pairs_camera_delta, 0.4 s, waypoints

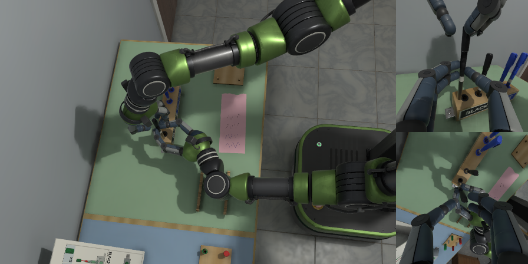R -120 -25 1028, 18 24 95, 82 -58 -1, 22, tips 0 -20 145, 12 19 147, -12 18 146. L -107 -5 1100, -89 -40 24, 45 -85 26, 5, tips 0 12 145, 12 -10 146, -12 -10 146. Base. Camera 1145, -9 -34 -94

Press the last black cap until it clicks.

R: position x=+12 y=-20 z=-13 rotation rx=-4.0 ry=-3.8 rz=+1.7 grip=+1 thumb thumb_x=+0 thumb_y=+0 thumb_z=+0 index index_x=+0 index_y=+0 index_z=+0 middle middle_x=+0 middle_y=+0 middle_z=+0 | L: position x=-1 y=+1 z=+1 rotation rx=+0.5 ry=-0.4 rz=+0.3 grip=-5 thumb thumb_x=+0 thumb_y=-10 thumb_z=-4 index index_x=+0 index_y=+9 index_z=-4 middle middle_x=+0 middle_y=+9 middle_z=-4 | base forward=+0 left=+0 turn_left=+0.0
